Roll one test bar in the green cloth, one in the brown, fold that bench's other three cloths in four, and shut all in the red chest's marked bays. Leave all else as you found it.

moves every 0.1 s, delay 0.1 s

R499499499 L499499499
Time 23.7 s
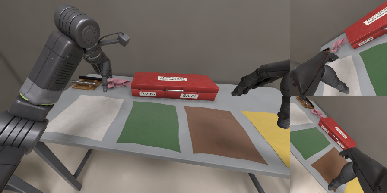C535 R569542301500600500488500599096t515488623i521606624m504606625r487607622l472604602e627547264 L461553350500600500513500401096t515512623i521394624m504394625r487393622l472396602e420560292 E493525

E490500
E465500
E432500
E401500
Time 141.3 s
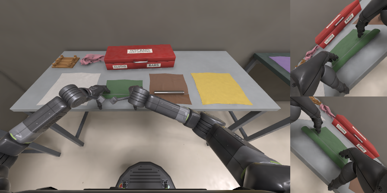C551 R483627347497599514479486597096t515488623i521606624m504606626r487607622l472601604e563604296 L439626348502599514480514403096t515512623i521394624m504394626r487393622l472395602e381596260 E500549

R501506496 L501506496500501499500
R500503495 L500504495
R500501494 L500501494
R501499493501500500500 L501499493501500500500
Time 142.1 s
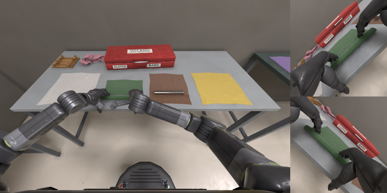C551 R483629343496599516479483596096t515488623i521607624m504606625r487607622l472601604e564607293 L439628343504599517480517404096t515512623i521393624m504394626r487393622l472395602e378596256 E500549

R501500491 L501500492
R501501492501500500500i499497501 L501500492501500499500i500502501
R501501491501499500500 L501500491502500500500
R502502491501499500500i500497501 L500501491
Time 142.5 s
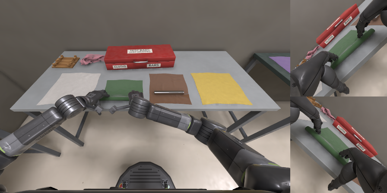C550 R482628340495598519479480596096t515488623i521607624m504607625r487607622l472601604e565608292 L439628340505598520480520404096t515512623i521393624m504393625r487393622l472395602e377595252 E500549

R502503491501500500500 L501502491501500500500m500501500
R502503492501501500500 L501502492501500499500
R501504492501500500500 L501503492501500499500
R501505492501500500500 L500503492501500500500
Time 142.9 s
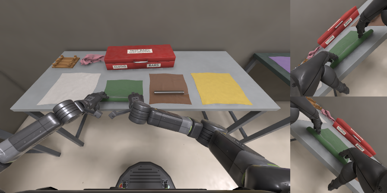C550 R483628336495597523479477595096t515488623i521604625m504607625r487607622l472601604e566610291 L439628337505597523480524405096t515512623i521394624m504392625r487393622l472395602e375594249 E500549

R501505492 L500504492m500503500
R502505492500500500500i500502500e502501498 L501505492500500500500m500504500
R501506492500500500500i500503499m500495501 L501506492501500500500m500505501
R501507493500500500500i500503499m500493501 L501507492501500500500i500499500m500506502
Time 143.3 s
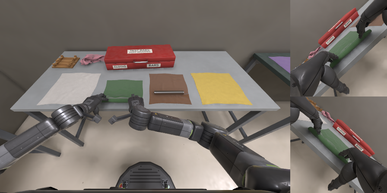C550 R483629333494596526479474594096t515488623i521603625m504611624r487607622l472601604e567611289 L439629334506596526480527406096t515512623i521395624m504390624r487393622l472395602e374593245 E500549

R501508494500500500500m500492502 L501507493500500500500m500507502
R502508495m500491502 L500507494m501508502
R502507497498500500500m500490503 L500507497498500500500m501509503
Rm500490503 Lm501510503
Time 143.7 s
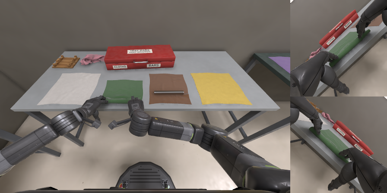C550 R482631330494596528479471593096t515488623i521606624m504607624r487607622l472601604e567612288 L439630331506595529480530407096t515512623i521395625m504390624r487393622l472395602e373593242 E500549

Rm500500501 Lm501511503
Rm500504499
L501506500m501511503
Rm500504499 Lm501512503
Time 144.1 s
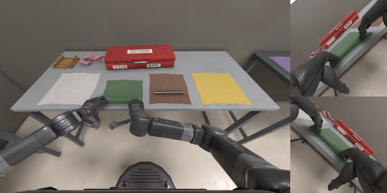C550 R483632330494596527479473594096t515488623i521606624m504604626r487607622l472602604e568613287 L439630331506595530480531407096t515512623i521395625m504391625r487393622l472395602e373593241 E500549

R500500503r501499500
R499500504m500503499
Rm500503499 Lm501511502
Rm500504499
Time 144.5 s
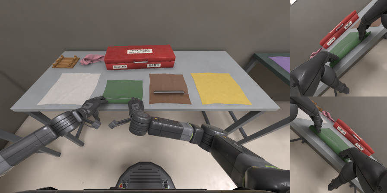C550 R482632331494596527480473594096t515488623i521606624m504605625r486607622l472602604e567613287 L439630331506595530480531407096t515512623i521395625m504393625r487393622l472395602e373593241 E500549

Rr502499499
Rm500502500r502500499
Rr500501500 Lm500510502
hold
